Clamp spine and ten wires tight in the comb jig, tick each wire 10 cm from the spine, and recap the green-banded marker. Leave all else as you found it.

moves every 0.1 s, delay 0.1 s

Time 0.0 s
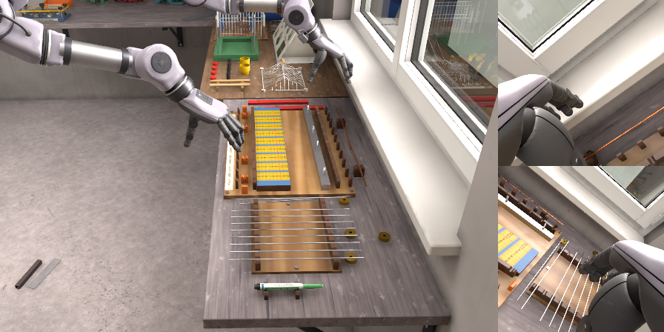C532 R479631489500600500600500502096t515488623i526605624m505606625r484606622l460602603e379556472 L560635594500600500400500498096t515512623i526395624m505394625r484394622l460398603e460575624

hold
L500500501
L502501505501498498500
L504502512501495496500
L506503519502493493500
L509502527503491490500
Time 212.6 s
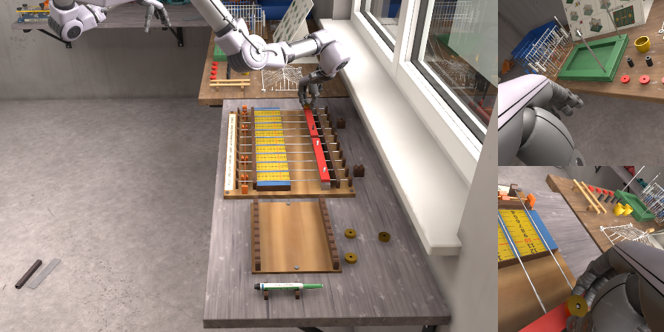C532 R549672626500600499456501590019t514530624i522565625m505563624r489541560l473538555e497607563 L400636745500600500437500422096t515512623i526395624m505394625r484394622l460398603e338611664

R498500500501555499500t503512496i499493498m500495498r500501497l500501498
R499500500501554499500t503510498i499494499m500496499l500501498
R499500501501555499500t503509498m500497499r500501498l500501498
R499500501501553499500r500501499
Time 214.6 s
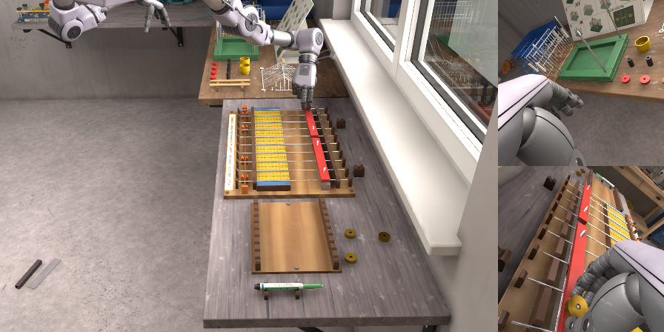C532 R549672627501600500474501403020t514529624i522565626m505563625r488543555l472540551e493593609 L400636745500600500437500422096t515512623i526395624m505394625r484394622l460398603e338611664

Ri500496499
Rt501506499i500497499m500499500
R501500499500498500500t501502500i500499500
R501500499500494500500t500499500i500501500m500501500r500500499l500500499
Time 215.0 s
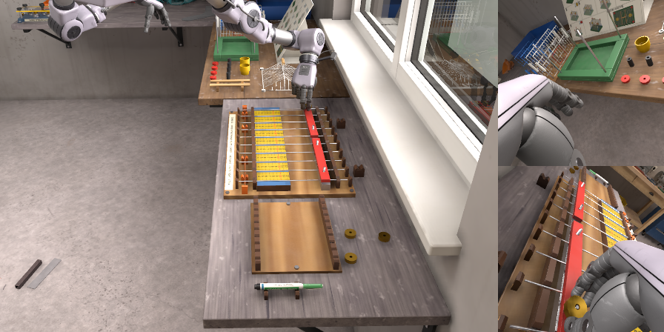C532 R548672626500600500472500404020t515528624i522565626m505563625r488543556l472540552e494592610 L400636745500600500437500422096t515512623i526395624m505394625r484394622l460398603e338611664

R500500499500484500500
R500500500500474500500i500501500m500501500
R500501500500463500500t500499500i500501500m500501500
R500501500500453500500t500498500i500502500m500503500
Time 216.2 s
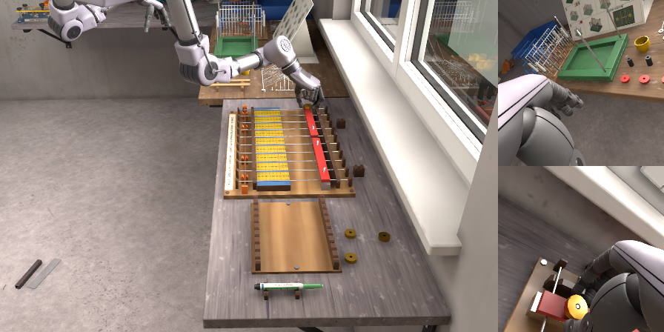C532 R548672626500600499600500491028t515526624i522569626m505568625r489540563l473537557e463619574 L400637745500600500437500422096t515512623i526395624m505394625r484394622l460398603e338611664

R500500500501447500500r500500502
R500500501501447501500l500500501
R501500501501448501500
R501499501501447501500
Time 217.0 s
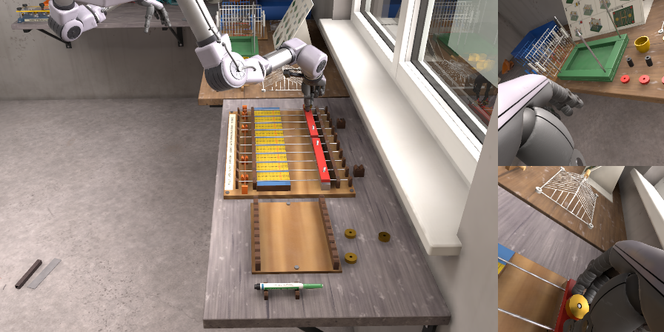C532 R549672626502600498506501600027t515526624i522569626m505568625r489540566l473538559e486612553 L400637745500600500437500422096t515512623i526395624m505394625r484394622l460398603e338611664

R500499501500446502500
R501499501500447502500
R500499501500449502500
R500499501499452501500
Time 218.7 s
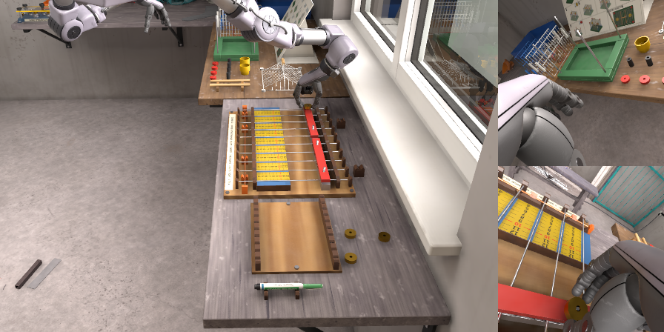C532 R548672626500600500405500532028t515525624i522569626m505569626r489540566l473538559e507593591 L400637745500600500437500422096t515512623i526395624m505394625r484394622l460398603e338611664

R500500499500517500500t501509498i500495499m500496498r500500499l500500499
R500500499500527500500t502520494i499491497m500492496r500500497l500500497
R499501499500539500500t503529490i499487496m500488495
R499501500501548499500t503525491r500500497
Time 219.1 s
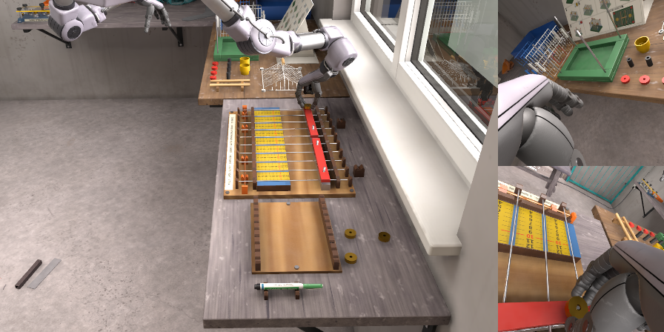C532 R549672626500600499420501560020t514529624i522565625m505565624r489540564l473538558e504599581 L400637745500600500437500422096t515512623i526395624m505394625r484394622l460398603e338611664

R499500501501552499500t504525491i499488496m500489496r500500497l500500498
R499500501501554500500t504524491l500500498
R499500501501555500500t504522492r500500497l500500498
R499500501501555499500t503520493i499490497m500491497r500501497l500501498
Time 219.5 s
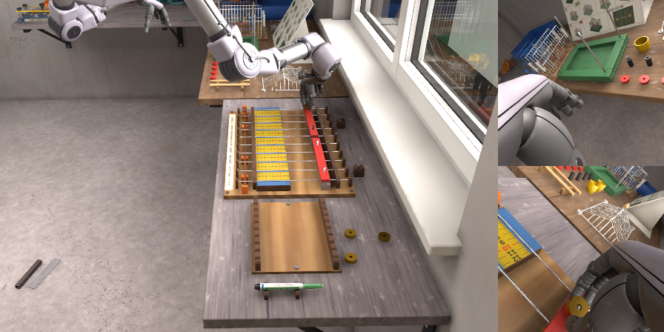C532 R549672626500600498485502599019t514530624i522564625m505565624r489540561l473538555e493609558 L400637745500600500437500422096t515512623i526395624m505394625r484394622l460398603e338611664

R500500501501554499500t503518494i499491497m500492497l500501498
R500500501501553499500t503517495i499492498r500501498l500501498
R500500500501554499500t503516496m500493498r500501498l500501498
R500500500500554499500t503515496
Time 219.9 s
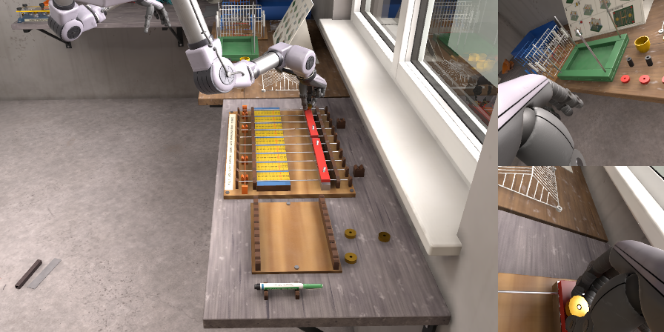C532 R548672626499600500560501580020t514530624i522565625m505565624r488541558l473539553e476616553 L400637745500600500437500422096t515512623i526395624m505394625r484394622l460398603e338611664

R500500500499554499500t502514496i499492498r500501499
R500500500499555499500t502513496m500493498r500501499l500501499
R500500500499554498500t501512497i499493498m500494498
R500500500499554499500t501511497
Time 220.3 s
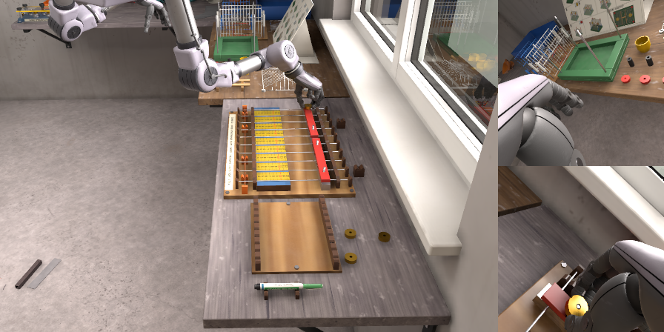C532 R548672626499600501599501512020t515530624i522565625m505565625r488543556l472540551e464620566 L400636745500600500437500422096t515512623i526395624m505394625r484394622l460398603e338611664

R500500500499554500500
R500500499499553500500t501511497m500495498
R500500499499553500500t501510497
R500500499499553500500i500494498
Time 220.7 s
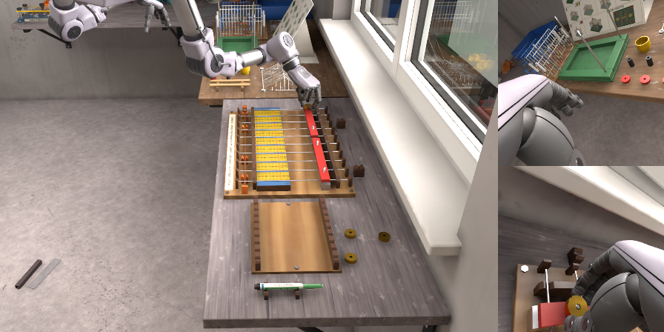C532 R548672627500600501577501437020t515530624i522565625m505565625r488543556l472540551e467616585 L400636745500600500437500422096t515512623i526395624m505394625r484394622l460398603e338611664

R500500499499553500500t500511497
R500500499499554500500t500513496m500495498
R499500499500552500500t501515496i499493498m500494498
R499500499500550500500t502516495
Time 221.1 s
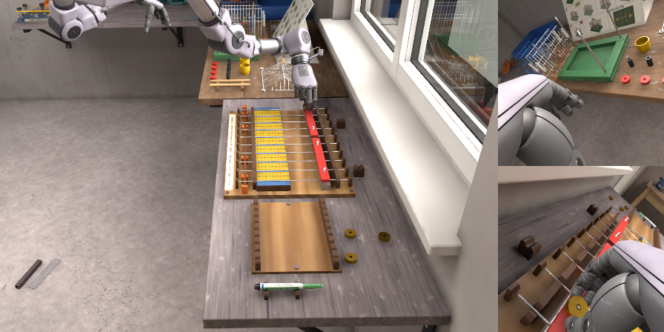C532 R549672627501600500509500400020t514529624i522565625m505565624r488543556l472540551e482605601 L400636745500600500437500422096t515512623i526395624m505394625r484394622l460398603e338611664

R499500499499531501500t502516495i499491498m500492497
R498500499500512501500
R498500499
hold
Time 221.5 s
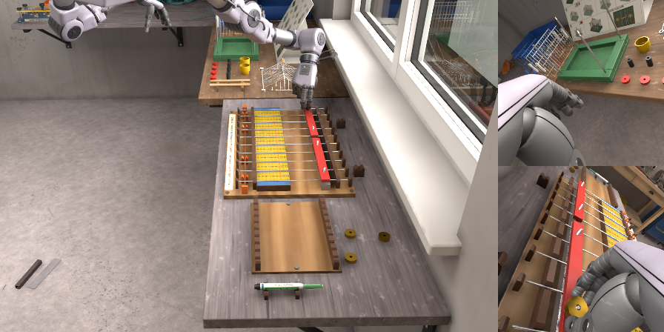C532 R549672626501600500471500404020t515529624i522564625m505564624r488543556l472540551e494592610 L400636745500600500437500422096t515512623i526395624m505394625r484394622l460398603e338611664

R499500500500500500500t501515496i500494498m500494498
hold
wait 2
R499500500500500500500
hold
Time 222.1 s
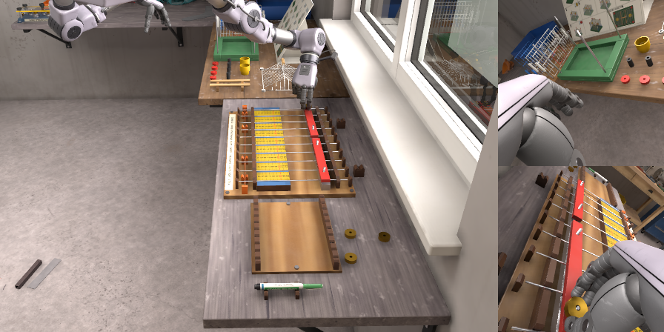C532 R549672626501600500470501404020t515529624i522564625m505564625r488543556l472540551e494592610 L400636745500600500437500422096t515512623i526395624m505394625r484394622l460398603e338611664

hold
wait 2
R499500499500496500500t500508498i500497499m500497499
R498500499499491501500t501500500i500499500m500499500
R498500499499482501500t500499500i500501500m500501500
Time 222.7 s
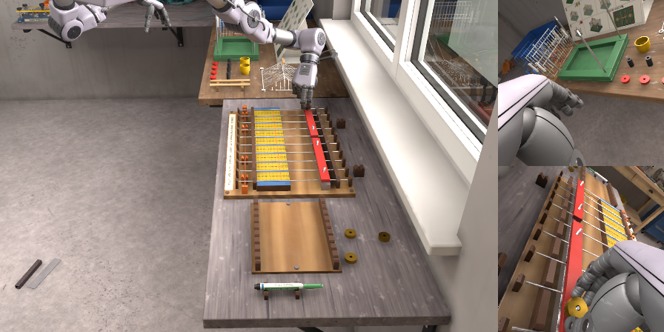C532 R549672626501600500472501404020t515529624i522564625m505564625r488543556l472540551e493593609 L400636745500600500437500422096t515512623i526395624m505394625r484394622l460398603e338611664

R499501500500472500500i500501500
R499501499500460500500t499500500i500501500m500502500
R499501499500451500500t499500500i500501500m500502500
R499501499500447499500t500499500i500502500
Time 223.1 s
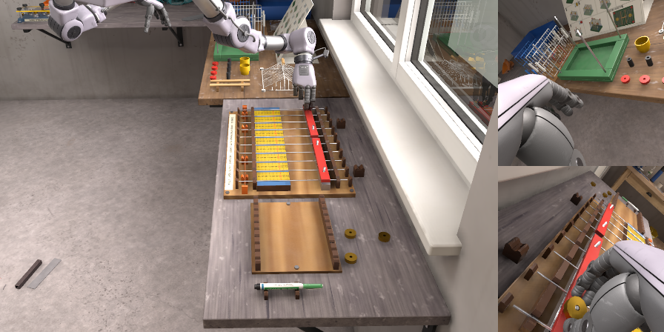C532 R549672626500600500511500401024t515527624i522566625m505565625r488543556l472540551e484603603 L400636745500600500437500422096t515512623i526395624m505394625r484394622l460398603e338611664

R500500500500445499500
R499500500500445499500
R499500499500446499500m500501500r500499502l500499502
R500499499500445499500r500499505l500499504
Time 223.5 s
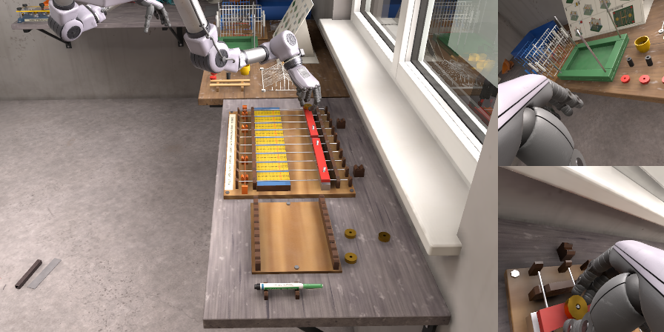C532 R548672627499600500578501438026t515526624i522568625m505566625r488543556l472540551e469615587 L400637745500600500437500422096t515512623i526395624m505394625r484394622l460398603e338611664

R500499499500445499500r500499505l500499504
R500499499500446499500r500499504l500499503
R500498499501446499500r500499504l500499503
R500498500501445499500l500499503
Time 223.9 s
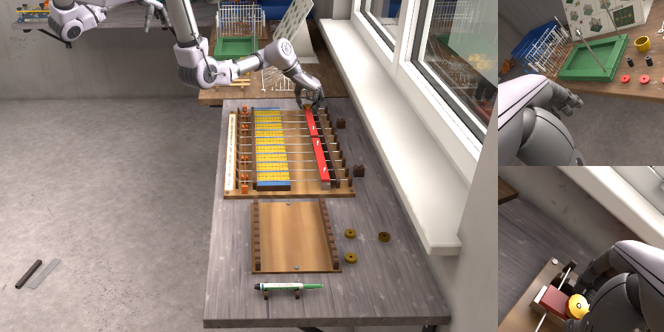C532 R548672626499600499599501512027t515526624i522568625m505567625r488542561l473539555e464620569 L400637745500600500437500422096t515512623i526395624m505394625r484394622l460398603e338611664

R500498500501444500500
R500498500501446500500r500499502
R500498499501445499500l500500501
R500498499501446500500m500501501
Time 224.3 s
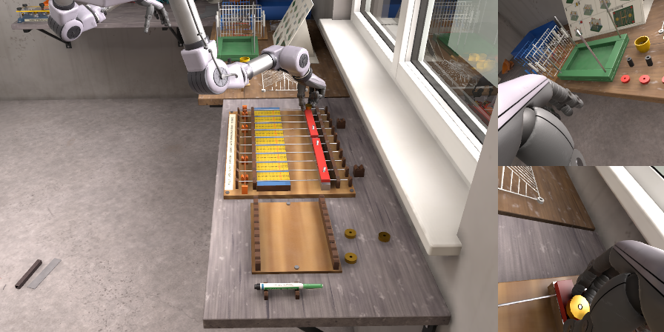C532 R548672626499600499560501580027t515526624i522568625m505567625r489541564l473538558e474617554 L400637745500600500437500422096t515512623i526395624m505394625r484394622l460398603e338611664

R500498500501445500500
R501498501501445500500
R501499501501445500500r500500501l500500501
R500499500501446500500
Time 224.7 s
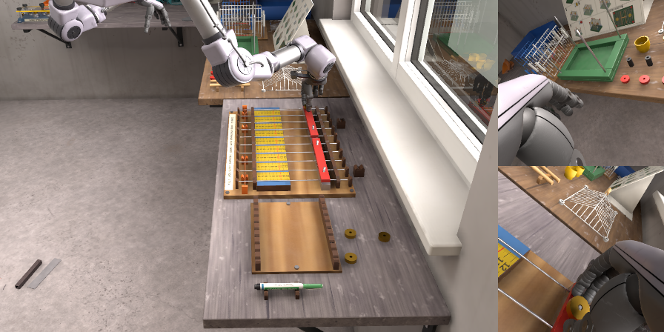C532 R548672626500600499484501599028t515526624i522568625m505568626r489540565l473538559e491610556 L400637745500600500437500422096t515512623i526395624m505394625r484394622l460398603e338611664

R500499500500445500500
R500499501500446500500
R500499501500451500500
R499499500499466500500
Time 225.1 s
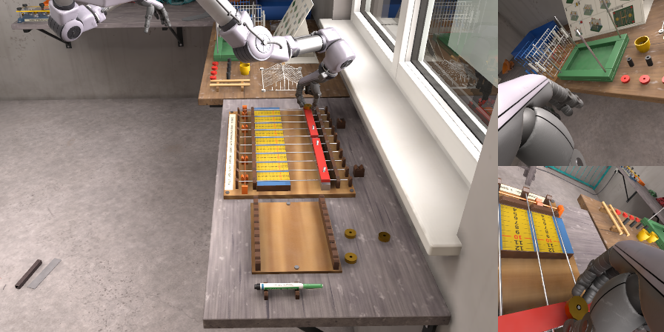C532 R549672626501600500419500559028t515526624i522568625m505568626r489540566l473538559e503600578 L400637745500600500437500422096t515512623i526395624m505394625r484394622l460398603e338611664

R499499500499486500500
hold
hold
R500500501500503500500t500501500i500499500m500498500
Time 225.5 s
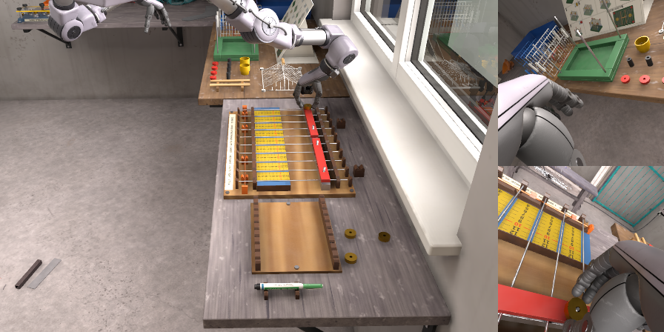C532 R548672626500600500405500532028t515525624i522568625m505568626r489540566l473538559e507593590 L400637745500600500437500422096t515512623i526395624m505394625r484394622l460398603e338611664

R500500501500507500500t500505500i500496500m500495500
R500501499500516500500t500501500i500495500m500494500
R500501499500526500500i500495500m500494500
R499501499500538500500i500500499
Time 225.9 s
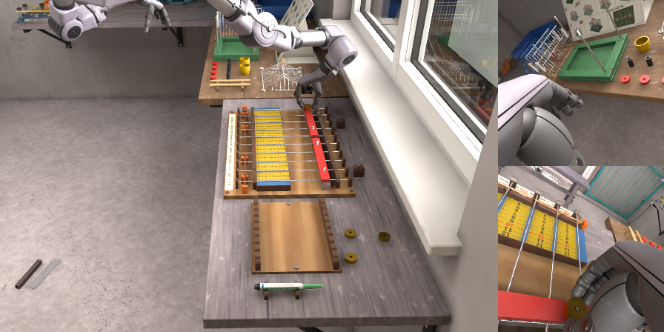C532 R549672626500600500410500543023t515527625i522565625m505564626r489540566l473538559e505597585 L400636745500600500437500422096t515512623i526395624m505394625r484394622l460398603e338611664

R500500499500546500500t501514496i500495498m500495497r500500499l500500499
R500500499501548500500t503526492i499489497m500490495r500500497l500500497
R500500499501549499500t504534487i499484495m500484492
R499500500501549499500t505531488r500500497
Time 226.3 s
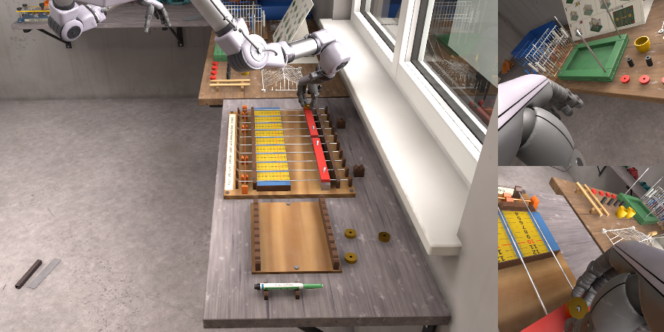C532 R548672626500600499453501588020t514528624i522564625m505563626r489540565l473538558e497607564 L400637745500600500437500422096t515512623i526395624m505394625r484394622l460398603e338611664

R499500500501549500500t505531488i499483494m500483492r500500497l500500498
R499500500501550500500l500500498
R499500500501549499500r500500497l500500498
R499500500500541498500r500501497l500500498
